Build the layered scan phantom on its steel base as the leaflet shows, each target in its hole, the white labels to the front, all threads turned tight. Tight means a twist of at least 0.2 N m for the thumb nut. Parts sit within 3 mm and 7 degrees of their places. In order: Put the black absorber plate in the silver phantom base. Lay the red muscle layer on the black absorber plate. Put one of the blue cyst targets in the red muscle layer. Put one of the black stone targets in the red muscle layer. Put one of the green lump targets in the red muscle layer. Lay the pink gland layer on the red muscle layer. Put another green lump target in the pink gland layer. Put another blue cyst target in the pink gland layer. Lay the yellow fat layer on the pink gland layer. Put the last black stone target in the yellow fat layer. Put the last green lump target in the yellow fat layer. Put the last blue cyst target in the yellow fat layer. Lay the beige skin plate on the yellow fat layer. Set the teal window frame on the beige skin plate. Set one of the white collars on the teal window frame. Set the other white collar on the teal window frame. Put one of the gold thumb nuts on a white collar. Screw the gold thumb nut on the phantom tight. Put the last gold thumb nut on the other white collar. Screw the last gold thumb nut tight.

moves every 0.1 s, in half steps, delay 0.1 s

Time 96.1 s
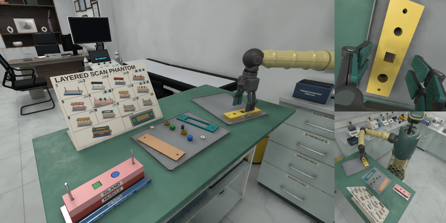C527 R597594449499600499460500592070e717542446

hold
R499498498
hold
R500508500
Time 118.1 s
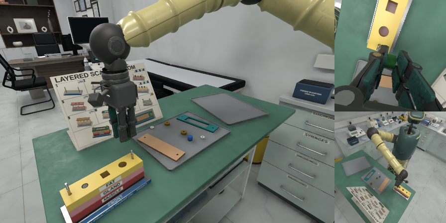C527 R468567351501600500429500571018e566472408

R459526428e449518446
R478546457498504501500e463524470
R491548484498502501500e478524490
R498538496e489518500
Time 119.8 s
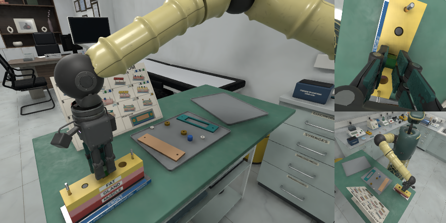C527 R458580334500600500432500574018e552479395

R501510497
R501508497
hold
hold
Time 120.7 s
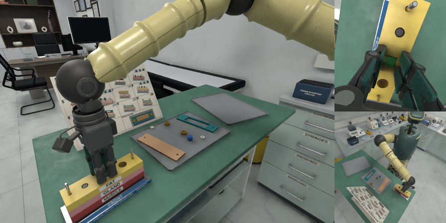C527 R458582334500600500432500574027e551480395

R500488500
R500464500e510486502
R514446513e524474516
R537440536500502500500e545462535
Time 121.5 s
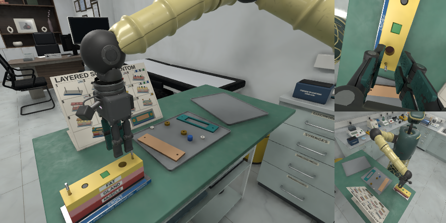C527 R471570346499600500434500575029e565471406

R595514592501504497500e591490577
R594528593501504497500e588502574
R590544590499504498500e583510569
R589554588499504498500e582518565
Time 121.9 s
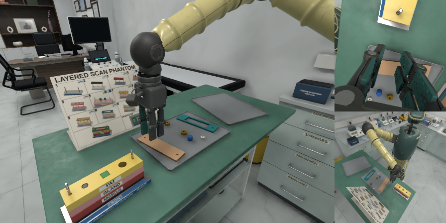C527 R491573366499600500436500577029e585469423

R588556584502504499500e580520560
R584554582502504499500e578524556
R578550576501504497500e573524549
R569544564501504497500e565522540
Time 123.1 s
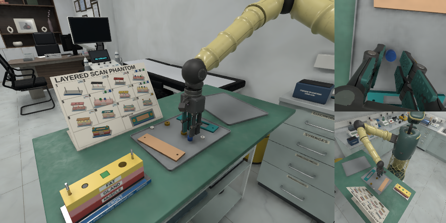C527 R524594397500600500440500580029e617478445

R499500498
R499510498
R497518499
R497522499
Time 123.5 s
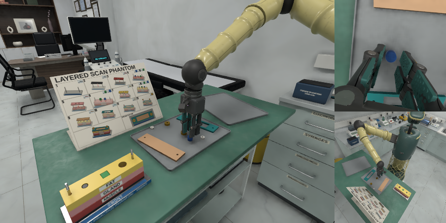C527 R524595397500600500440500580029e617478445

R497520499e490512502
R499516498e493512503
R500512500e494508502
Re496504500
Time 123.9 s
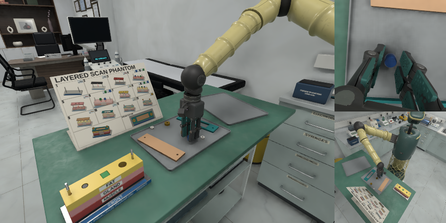C527 R524599397500600500440500580029e614480445

hold
R499500498500500500471
hold
hold
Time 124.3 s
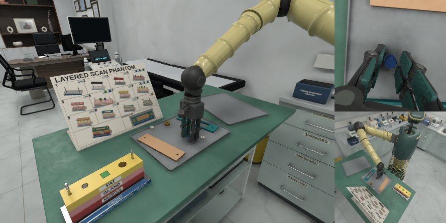C527 R523600397500600500440500580021e614480445

hold
hold
hold
R499478498
R495454493
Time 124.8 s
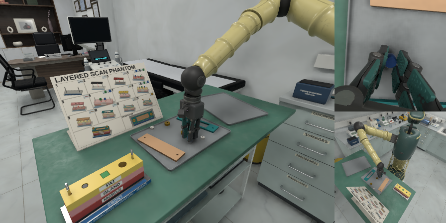C527 R523600397500600500440500580018e614480445

R473438472e488472481
R448434448502498499500e456470469
R427438429502496499500e432470457
R420444419500494500500e422472448
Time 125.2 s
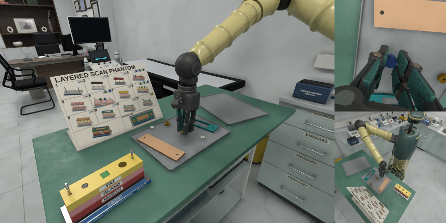C527 R516586390500600500439500580018e611475441

R418446415e420476445
R417446416500496500500e419480443
R415448417500494500500e420484440
R414450415498494501500e423488437
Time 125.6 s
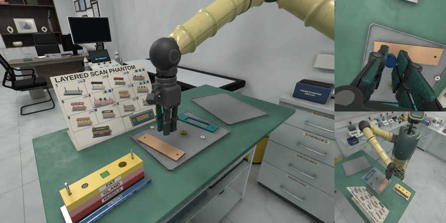C527 R498574372501600501437500577018e594469429

R413460413498496501500e420494434
R413474413499496503500e417502431
R414490415501496502500e418510430
R422502422501496502500e424518434
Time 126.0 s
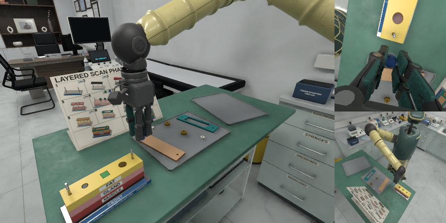C527 R479567353501600500434500575018e576468415

R444524445499496503500
R470546469
R489548489
R497538499
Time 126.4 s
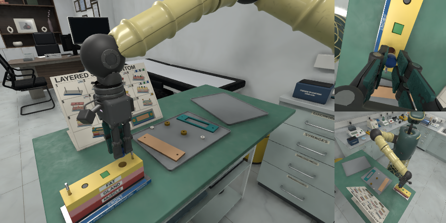C527 R468573343500600500432500574018e562472404

R501520502
hold
hold
hold
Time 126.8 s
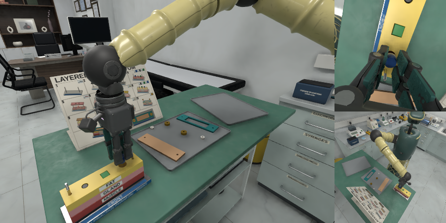C527 R468577343500600500432500574018e561474403

hold
R500504500
R502508499
R501508497
R499508498
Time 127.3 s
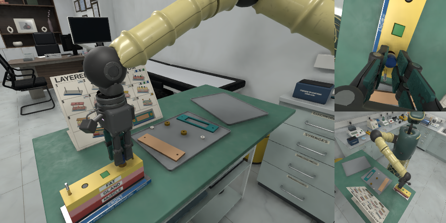C527 R468578343500600500433500574018e561474403

R500506500e497508503
R500506500e498508505
R500506500
R502508499
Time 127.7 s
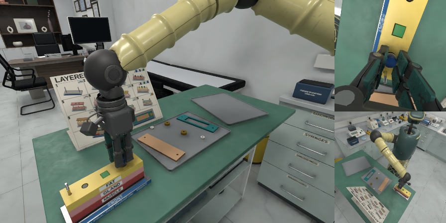C527 R468579343500600500433500574018e560476404

R502510499
R500510500
R500510500
R500508500
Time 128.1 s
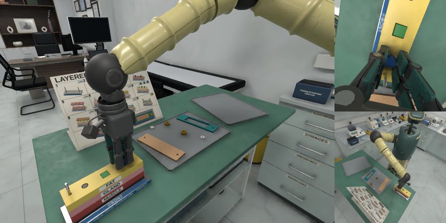C527 R468581343500600500433500574018e560476404

hold
hold
R501500497
hold
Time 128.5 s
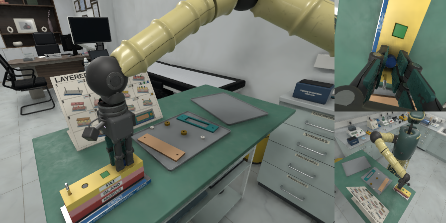C527 R468582343500600500433500574018e559477404

R500500500
hold
R500500500500500500511
hold
hold
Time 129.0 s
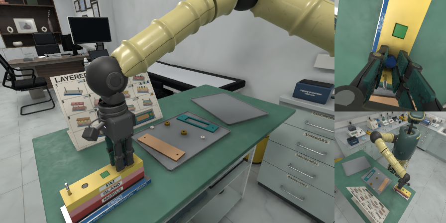C527 R468582343500600500433500574023e559477404

hold
R500488500
R500472500
R504452505500506500505e517480504
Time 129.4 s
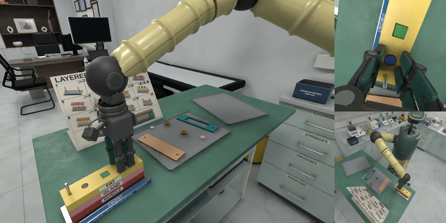C527 R468582343500600500433500574029e560476404

R513438514500516500500e527470508
R521446530500530500516e536462513
R531474543500544500500e539464516
R537494552500554500511e541470520
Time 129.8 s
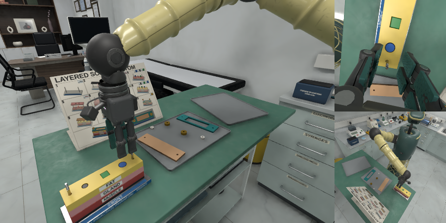C527 R471571346500600500442500581044e565470405

R538502553499556498500e543472519
R539502555500556500511e542472517
R540504553500556500500e541472515
R538512553500556500505e537476515
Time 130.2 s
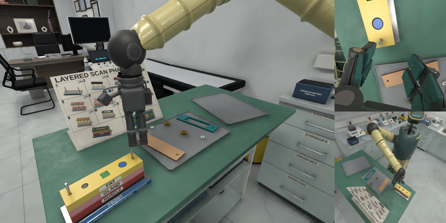C527 R479570358500600500480500598065e575463410

R539528555500556500500e530484514
R538548553500556500500e523490512
R538560553500556500500e515496509
R537566552500554500500e509500507
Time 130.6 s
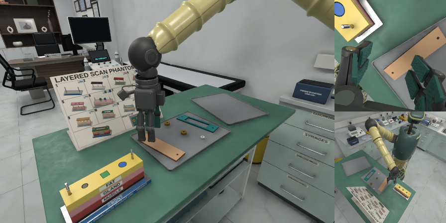C527 R487577369499600500522500598070e582459413

R537566552500554500500e507502506
R532558545500546500500e503502503
R526544535502534499500e501502502
R517528521502522499500e498500501
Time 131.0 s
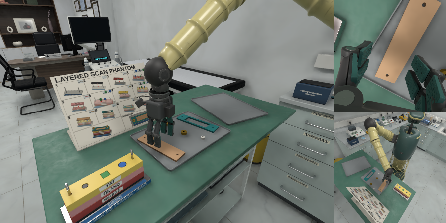C527 R495591380500600499558501582070e584460414

Re497500499
R500500500500502500500
hold
R500500500
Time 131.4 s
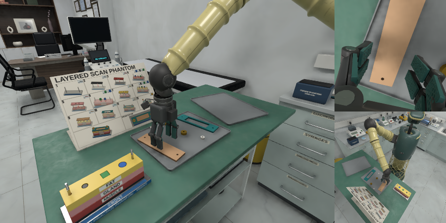C527 R497594383500600500566500575070e584460415

R500506500
R500516500
R500524500
R499532498
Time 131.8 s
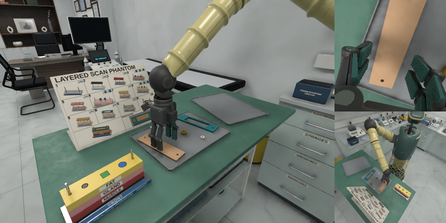C527 R497596383500600500566500575070e583460415

R499530498
R500524500
R500516500
hold
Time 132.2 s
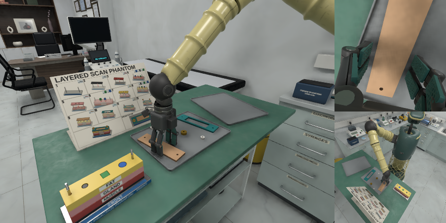C527 R497602383500600500566500575070e579463414

hold
R500498500500500500473
hold
hold
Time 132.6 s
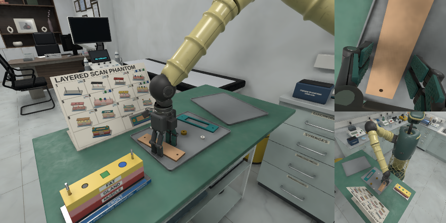C527 R497603383500600500566500575060e579463414

hold
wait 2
R501476497e512492503
R499450498e526480504
R500420500e539464501
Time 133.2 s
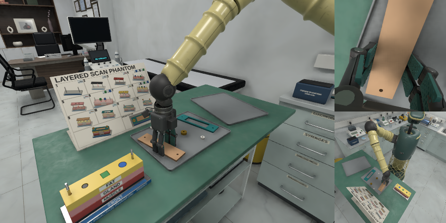C527 R497601383500600500566500575055e580463414

R502400499e548458499
R499390498e551456498
R497394493500496500500e544462497
R486422471499476498500e517480495
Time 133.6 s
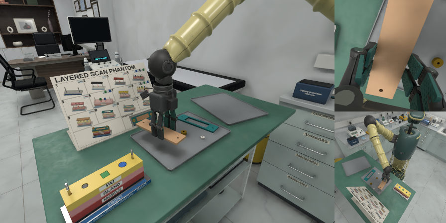C527 R497582383500600500566500576055e590454414

R474454448501456497500e485502491
R467484432502446499500e465516489
R465498428500442500500e459522489
R467502427500440500500e454526489
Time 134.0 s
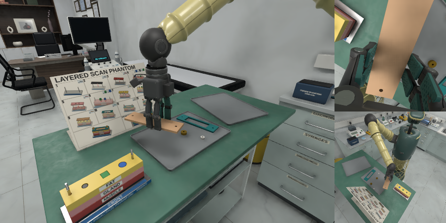C527 R492570373500600500542499591055e589453412

R468502429500440500500e453528487
R465502428498442501500e454528485
R465500428498442501500e454528483
R467502427500442500500e453530481
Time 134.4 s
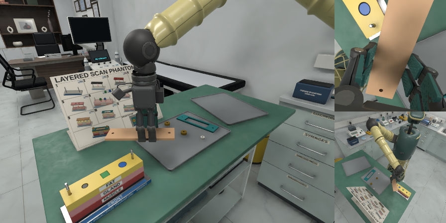C527 R485570358500600500499500600055e579459409

R468502429500442500500
R468502429500442500500
R467500432498444501500e455530476
R472500440498452501500e462530481
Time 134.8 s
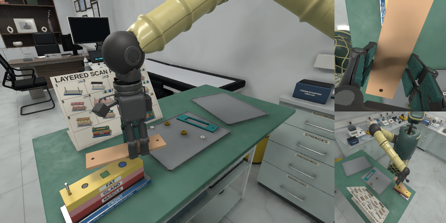C527 R478571343501600500456500590055e568465404

R479502455500462500500e470522485
R490500476500478500500
R496500491
hold
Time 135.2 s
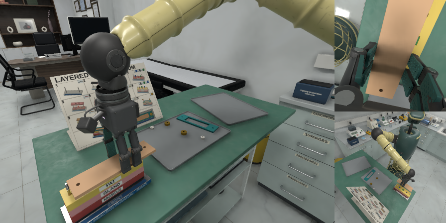C527 R473571333501600500432500574055e561470400

hold
R484500509
R468502516
R457504522
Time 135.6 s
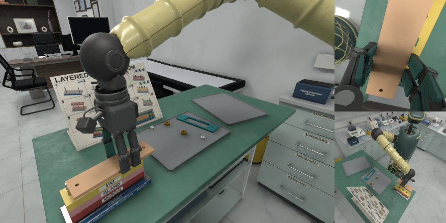C527 R472571334500600500432500574055e561470400

R456506523501500502500e484524498
R469510515
R486514508
R496512502
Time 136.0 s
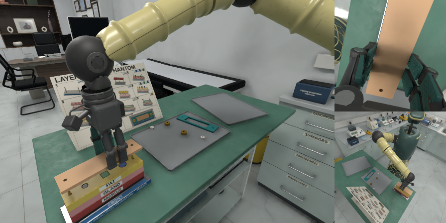C527 R463573338501600500432500574055e557475399

R500510500
R500506500
hold
hold
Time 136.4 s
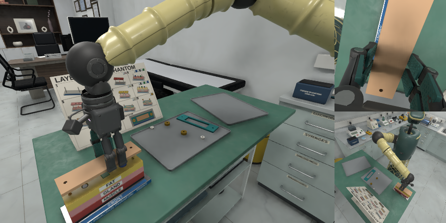C527 R463575338500600500432500574055e557476399

R502514499
R502526499
R499530498
R499526498
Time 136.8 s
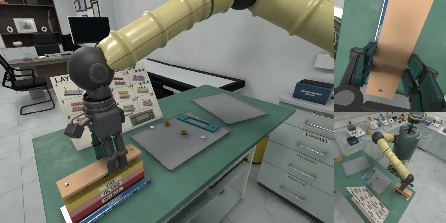C527 R463578338500600500432500574055e556477399

R502520499
R502512499
R500504500
R500502500
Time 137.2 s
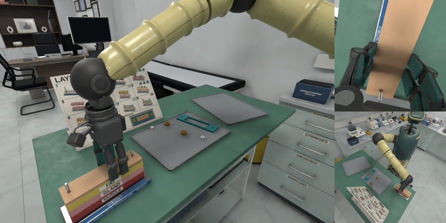C527 R463582338500600500432500574055e555478399

hold
hold
R500500500502500499512
hold
hold
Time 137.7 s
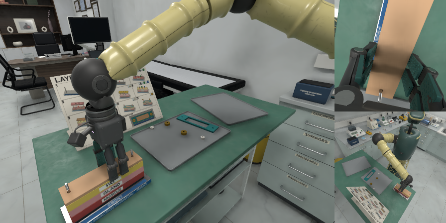C527 R463583338499600500432500574056e555479399

hold
R500488500e502502506
R500466500
R510448513500506500500
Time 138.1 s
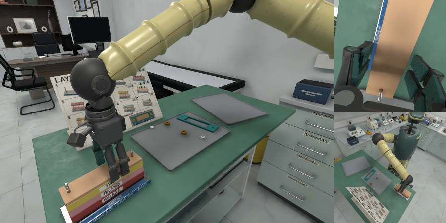C527 R463582338500600500432500574067e555479399

R529438533500516500500
R550450561498528501500e563458545
R565476587498538501500e576466561
R576500603499544498497e582472565
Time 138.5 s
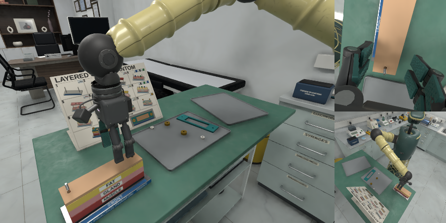C527 R469571345499600500441499581067e564471404

R579508604499546498500e583476563
R580514601500546500500e583480558
R580524601501544497500e579486553
R578530602501544497500e578492550
